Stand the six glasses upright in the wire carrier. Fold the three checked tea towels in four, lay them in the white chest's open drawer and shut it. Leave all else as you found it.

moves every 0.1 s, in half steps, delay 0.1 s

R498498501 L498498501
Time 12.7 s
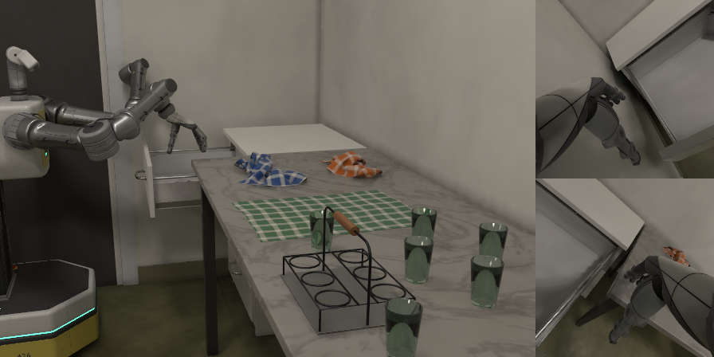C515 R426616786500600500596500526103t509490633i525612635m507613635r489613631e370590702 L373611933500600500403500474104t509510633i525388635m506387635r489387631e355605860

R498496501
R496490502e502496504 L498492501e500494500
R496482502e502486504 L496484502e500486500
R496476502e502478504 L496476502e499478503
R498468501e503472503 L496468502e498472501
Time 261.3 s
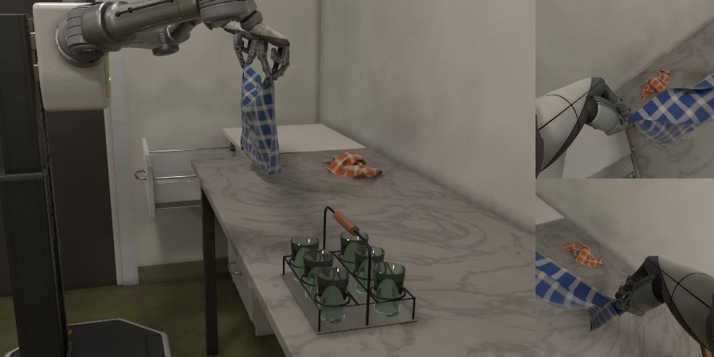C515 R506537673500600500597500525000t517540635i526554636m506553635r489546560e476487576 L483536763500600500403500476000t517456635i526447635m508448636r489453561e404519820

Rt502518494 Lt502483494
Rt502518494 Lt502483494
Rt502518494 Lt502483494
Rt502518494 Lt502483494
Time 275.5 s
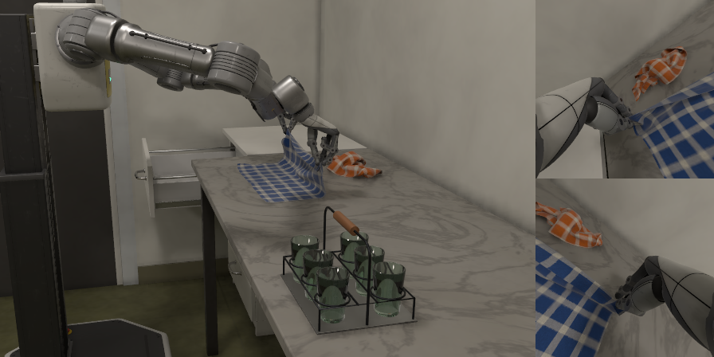C515 R541599673500600500597500525000t517540635i526554636m506553635r489546560e481525587 L519595773500600500403500475000t517457635i526447635m508448636r489453561e413550804

R459504485t502518494e491506480 L450502485t502483494
R459506485501500497500t502518494 L447504484501500497500t502483494
R459508487501500497500t502518494 L449506483501500497500t502483494
R459512487501500497500t502518494 L449510483501500497500t502483494e468510512
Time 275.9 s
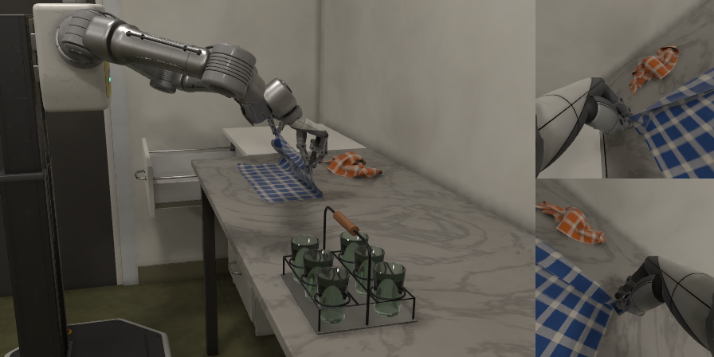C515 R533601670503600501597497525000t517540635i526554636m506553635r489546560e479526582 L509596770503600501403503475000t517457635i526447635m508448636r489453561e406552808

R459512487501500497500t502518494 L449512483501500497500t502483494
R459514487501500497500t502518494 L450516485501500497500t502483494
R459518487500500496500t502518494 L452520484499500498500t502483494
R462520488t502518494 L454522485500500496500t502483494
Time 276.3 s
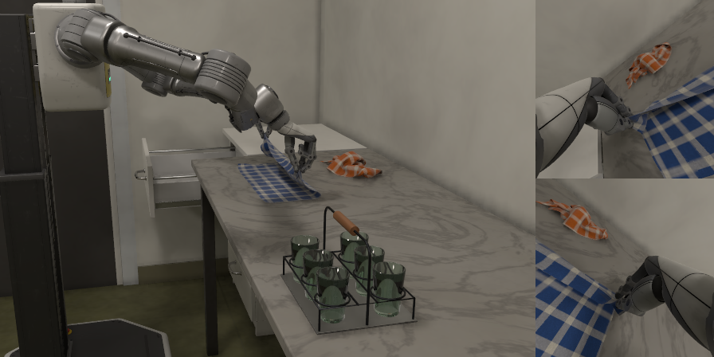C515 R525604667505600502597495524000t517540635i526554636m506553635r489546560e476530577 L499599766505600502403506475000t517457635i526447635m508448636r489453561e399555810

R464520487501500497500t502518494 L455526487t502483494
R465522489500500496500t502518494e488518488 L458532488501500497500t502483494
R465526489502500495500t502518494e487522490 L459534487500500496500t502483494
R465528489t502518494 L462536488500500496500t502483494
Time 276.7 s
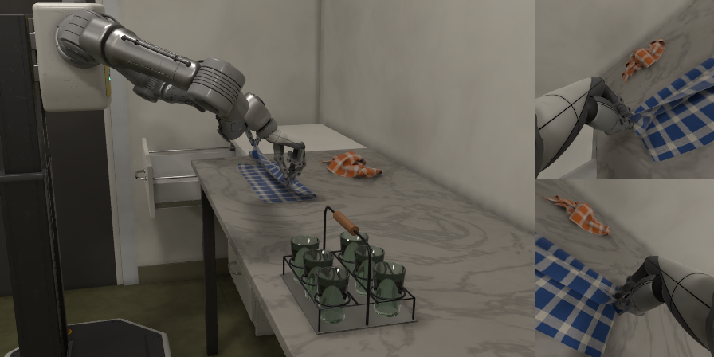C515 R518609665508600502597492524000t517540635i526554636m506553635r489546560e473534573 L490605763508600502403508475000t517457635i526447635m508448636r489453561e391560810

R467528488501500497500t502518494 L467538488500500496500t502483494
R472524490500498496500t502518494 L472536490501500497500t502483494e478520494
R477524493t502518494 L475534493501500497500t502483494e482516495
R482520495501500497500t502518494 L482528495t502483494
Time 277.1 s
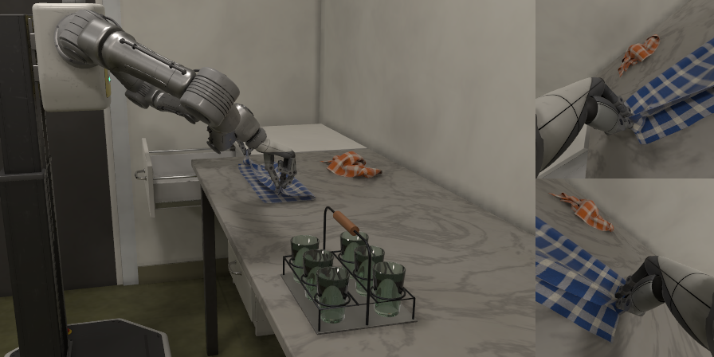C515 R512614663510599503596489525000t517540635i526554636m506553635r489546560e469539571 L484612761511599502404511475000t517457635i526447635m508448636r489453561e384565809

R488516497t502518494 L488520497t502483494
R493506499t502518494 L492510497t502483494
Rt502518494 Lt502483494
Rt502518494 Lt502483494
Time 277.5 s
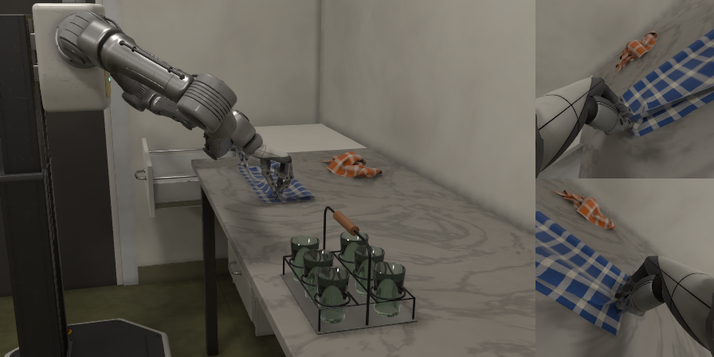C515 R510617662512599503596488525000t517540635i526554636m506553635r489546560e468542570 L481617760511599503404512475000t517457635i526447635m508448635r489453561e381568808

Rt502518494 Lt502483494
R497500499t502518494 L497498499501500497500t502483494
R495502498t502518494 L493500499t502483494
R492504497t502518494 L487504495t502483494
R489506496498500501500t502518494 L480506494501500497500t502483494
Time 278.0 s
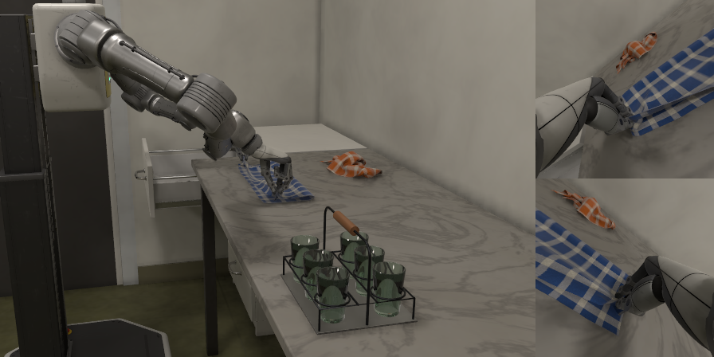C515 R509618662511599503596488525000t517540635i526554636m506553635r489546560e468543570 L481617760512599503404513475000t517457635i526447635m508448635r489453561e380568808

R489506496499500503500t502518494 L478508494t502483494
R488506497t502518494 L478508494501500497500t502483494
R489506496t502518494 L482508495t502483494
R492506497t502518494 L485506496501500497500t502483494
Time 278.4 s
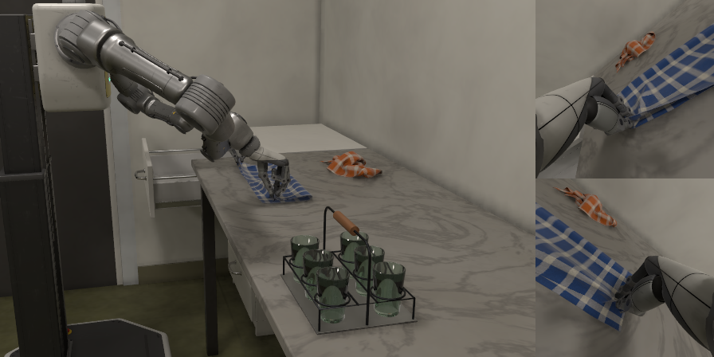C515 R507620661510599503596489525000t517540635i526554636m506553635r489546560e467543570 L477619759514599504404514475000t517457635i526447635m508448635r489453561e377570807

R495504498t502518494 L490504498t502483494
Rt502518494 L493502499t502483494
Rt502518494 Lt502483494
R497498499t502518494 Lt502483494
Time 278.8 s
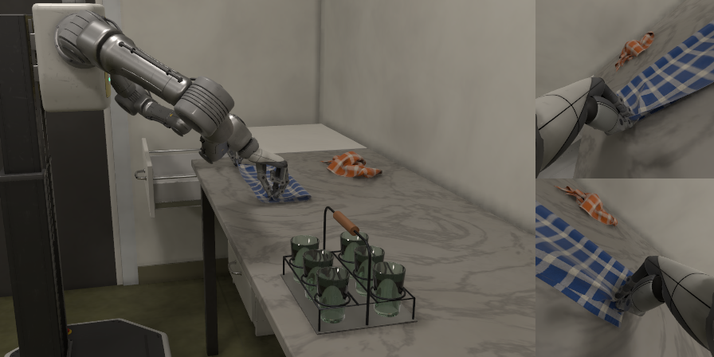C515 R506620661510599503596489525000t517540635i526554636m506553635r489546560e466544569 L475620759515599504404516475000t517457635i526447635m508448635r489453561e375571807

Rt502518494 Lt502483494
R497498499498500501500t502518494 Lt502483494
Rt502518494 Lt502483494
Rt502518494 Lt502483494
Rt502518494 Lt502483494i498509497
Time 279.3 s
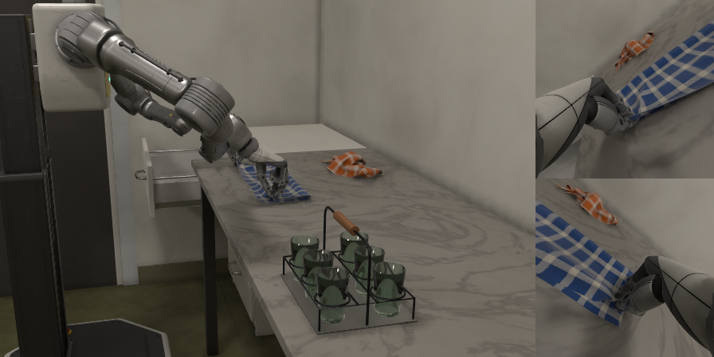C515 R506620661510600502596490525000t517540635i526554636m506553635r489546560e467544570 L475620759515599504404515475000t517457635i526447635m508448635r489453561e375571807

Rt501512496i499497499m500499498r500499502 Lt501490496i499503499m499501498r500501502
Rt499499498i500510501m501510500r500499506 Lt499503499i500491501m500489500r500502506
Rt498489499i500518500m501518500r500496508 Lt498514499i500482500m500481500r500502507
Rt498486499i501519499m501519500r500497508 Lt497516500i500482500m500480500r500501506
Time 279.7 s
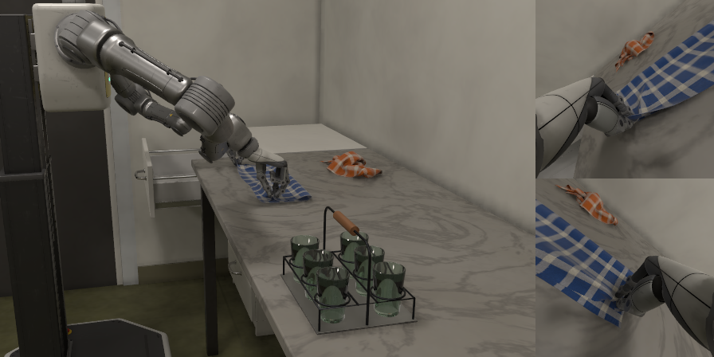C515 R506620661510600502596490525001t517541634i526557637m507559635r489545564e467544570 L475620759515599504404515475000t517458634i526443636m507442635r489455564e375571807

Rt498488500i500514498m500512500r500499505 Li500486499r500501506
Rt499495500i500507499m500504500 Li499494500m499495500r500501504
Ri499502500r500501501 Lt500501500
L499496498
